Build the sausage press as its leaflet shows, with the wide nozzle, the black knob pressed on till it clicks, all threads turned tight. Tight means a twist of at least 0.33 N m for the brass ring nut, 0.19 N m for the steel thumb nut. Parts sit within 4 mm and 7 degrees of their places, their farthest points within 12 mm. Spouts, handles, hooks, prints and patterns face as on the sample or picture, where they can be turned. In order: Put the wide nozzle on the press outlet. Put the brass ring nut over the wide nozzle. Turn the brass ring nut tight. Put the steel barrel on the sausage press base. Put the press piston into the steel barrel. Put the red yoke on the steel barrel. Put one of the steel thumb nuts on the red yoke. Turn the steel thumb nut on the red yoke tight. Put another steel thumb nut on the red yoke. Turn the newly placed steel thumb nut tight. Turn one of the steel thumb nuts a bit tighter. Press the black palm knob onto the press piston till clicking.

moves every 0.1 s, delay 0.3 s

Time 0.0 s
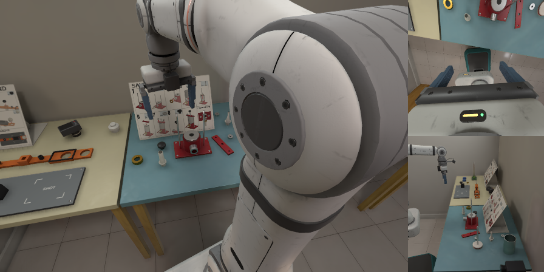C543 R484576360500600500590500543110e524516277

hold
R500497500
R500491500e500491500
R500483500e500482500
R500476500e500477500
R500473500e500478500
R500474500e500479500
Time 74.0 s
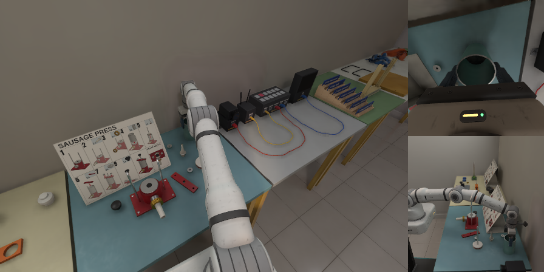C543 R487670462500600499590500544080e505594372

R495455463496510498500
R495456461497511498500
R495457461498511499500
R495457461499511499500
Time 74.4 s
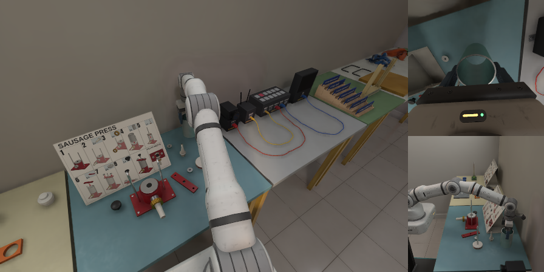C543 R486654452501600495594500535080e504575366

R495457461500511499500
R495457462500511500500
R495457462501511500500
R495457462502510500500
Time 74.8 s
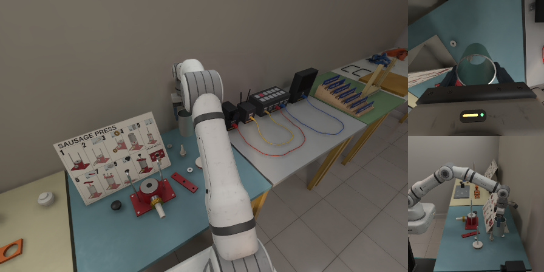C543 R484637436502600494598499519080e504554353

R495457462503510500500
R494458462503510501500
R491462460503510501500
R487467457503509501500
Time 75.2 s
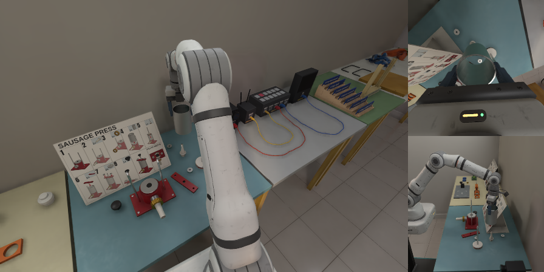C543 R482620420501600497600499504080e506537336

R481474454502507501500
R477481453501506501500
R474489452500505500500
R472495452499503500500
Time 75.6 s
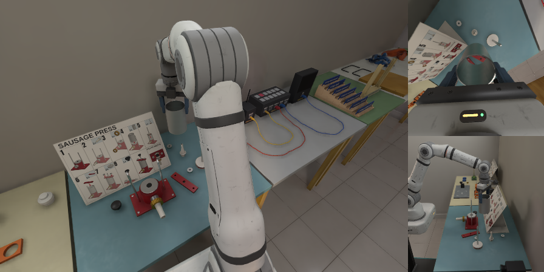C543 R476607402499600501600501491080e508526318

R471498452499502500500
R470499453
R470504454499501500500
R472512457
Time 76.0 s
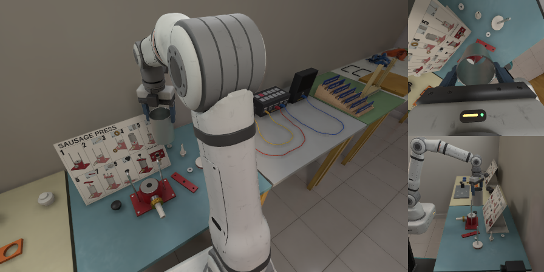C543 R465605382500600501599501486080e508521304

R478527465
R484540475500500500500
R491550487
R497553495
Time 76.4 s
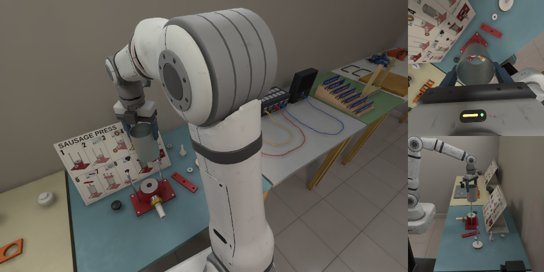C543 R453611365500600500599500485080e507519297

R500552499
R501547500
R500536500
R501524500
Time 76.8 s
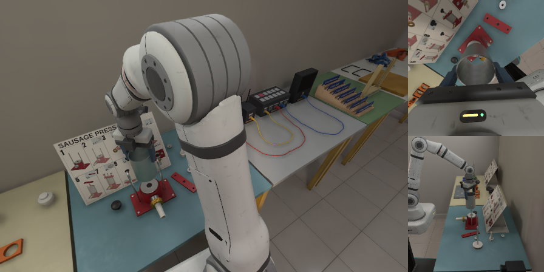C543 R451633361500600500599500485080e501522303

R501510500
R501502499
hold
hold
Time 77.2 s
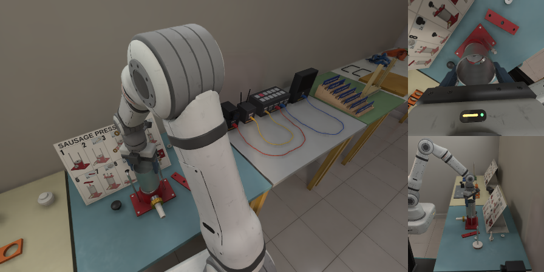C543 R451645361500600500599500485080e496525309

R496502501
R493506502
R495505501
hold
hold
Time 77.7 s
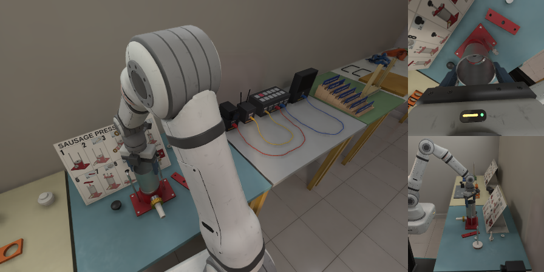C543 R449646362500600500599500485080e495526310

hold
hold
R500501500
R500503500
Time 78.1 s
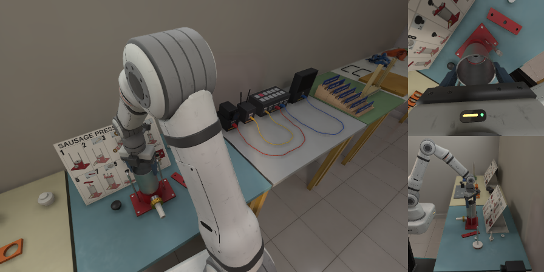C543 R449647362500600500599500485080e494526310

R500504500
R500504500
R500504499
R500504499
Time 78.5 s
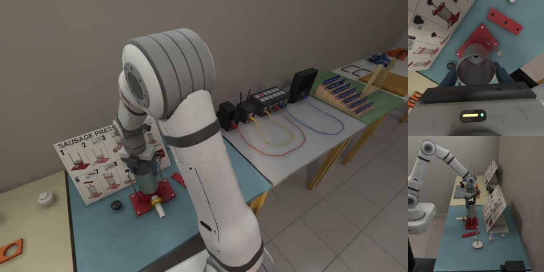C543 R449648362500600500599500485080e494527311

R500504500
R500503500
R500502500
hold
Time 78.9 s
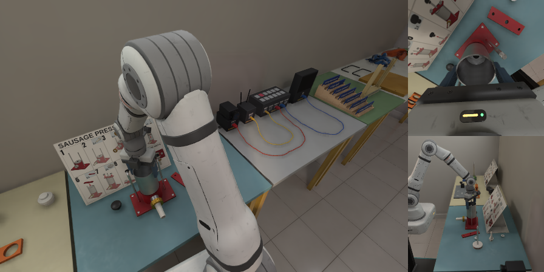C543 R449651362500600500599500485080e493528312

hold
R500502500500500500520
R500501500
R500500500
hold
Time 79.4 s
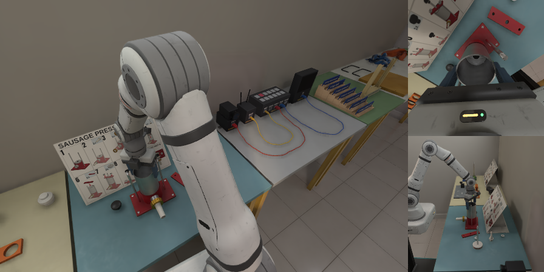C543 R449651362500600500599500485080e492528312

hold
R500499500
hold
hold
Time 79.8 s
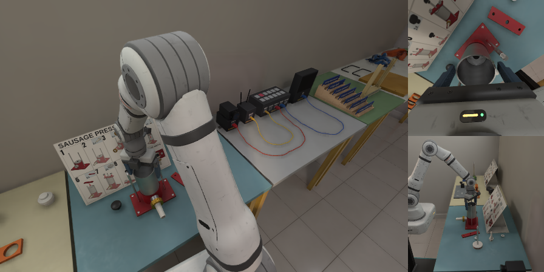C543 R449651362500600500599500485100e492528312

R500489500
R500477500
R500463500
R502455502
R512461511499497500500
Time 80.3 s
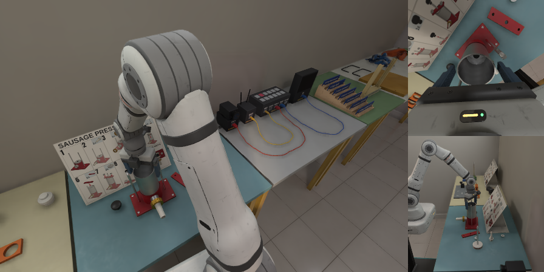C543 R449646362500600500599500485100e494526310

R525475521499493499460
R534490531499490499460
R538500535499489499460
R540505536499488500500
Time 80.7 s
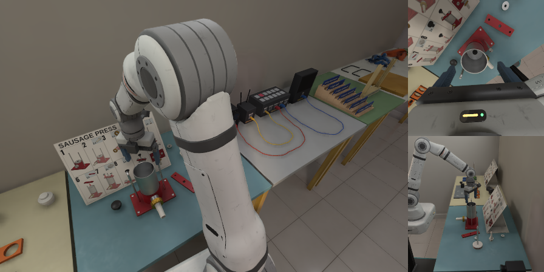C543 R454631366500600499599500489100e501523306

R541507536499488500460
R541506536500488500460
R541506536500488500464
R540506536501487500500
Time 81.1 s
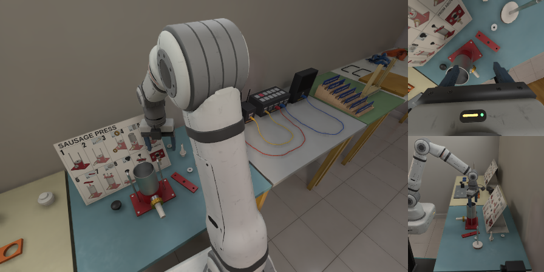C543 R470632381500600497600500506072e505524313

R540506536501486500500
R539505536501486500500
R538505534501487500500
R531505528502489500500
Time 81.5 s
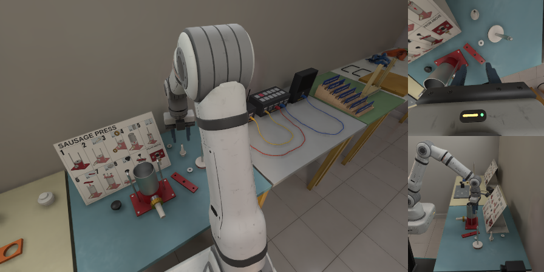C543 R487635396500600498597501525036e510528322

R523503521502492500500
R515502514501494500500
R510501509501496500500
R505500505
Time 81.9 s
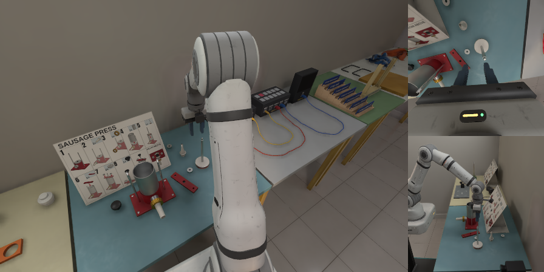C543 R501637408500600499591501540036e514531330

hold
hold
hold
R502513497500500499500
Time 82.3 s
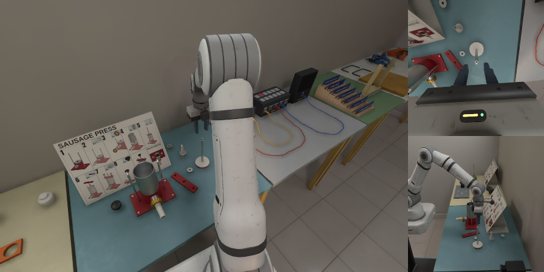C543 R503637410500600500590500544036e515532331

R503527495
R503540496
R503543497
R502537498
R500524499
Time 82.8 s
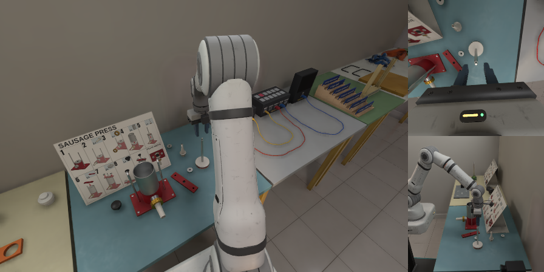C543 R504644409500600500590500544036e515535335

R500511499
hold
R500500500
R500500500500500500464
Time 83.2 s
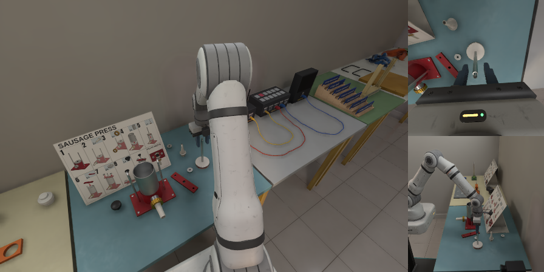C543 R505658409500600500590500544036e514539340

hold
hold
hold
hold
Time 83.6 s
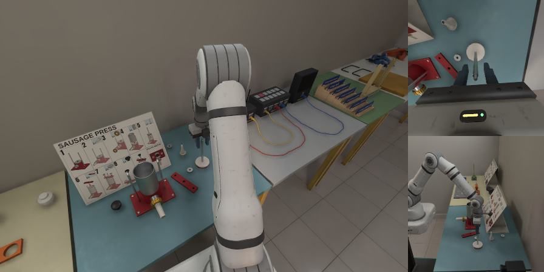C543 R505658409500600500590500544029e514539340

hold
R500499500
hold
hold
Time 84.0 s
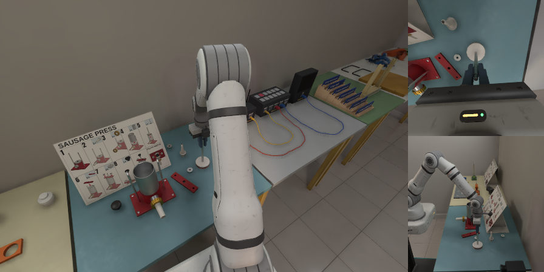C543 R505658409500600500590500544011e514539340

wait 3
R500498500
hold
hold
R500499500
R500497500
R500487500
R498475498
R491463493501502500500
R483455487502503501500
R479452483503504501500
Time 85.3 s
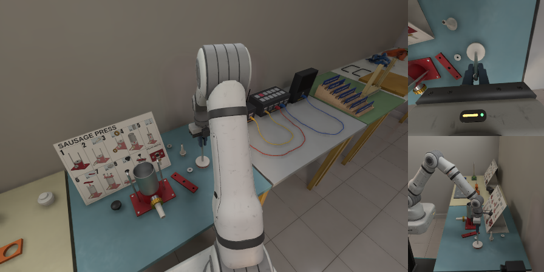C543 R505655409500600500590500544011e515537337

R479452482503504501500
R478452482503504501500
R477452482504504502500
R477452482504504502500
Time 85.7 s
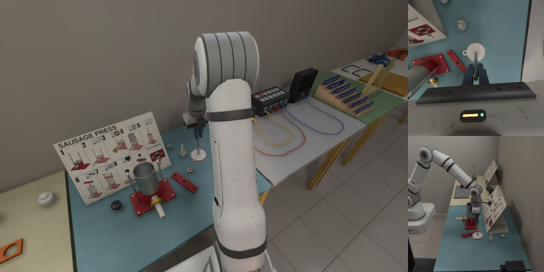C543 R498637403500600503592499539011e513528323

R478452483504503502500
R478453483505503503500
R476454482505503503500
R472459477503503503500
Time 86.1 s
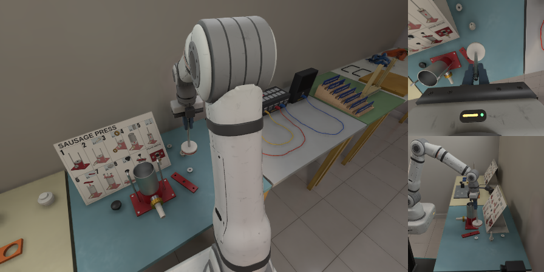C543 R488617396498600508594499534011e514521308

R467466473
R463479469498500501500
R460490465496498500500
R459501463494497498500
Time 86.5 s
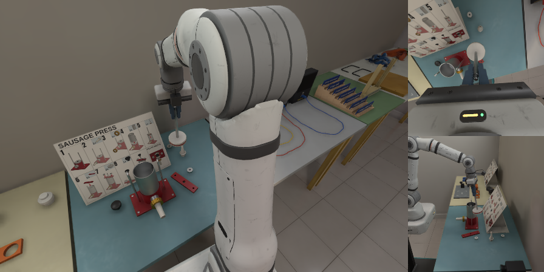C543 R477599387495599513595501530011e515518296

R460507463493496497500
R462512465493496496500
R466514469493497496500
R478516480
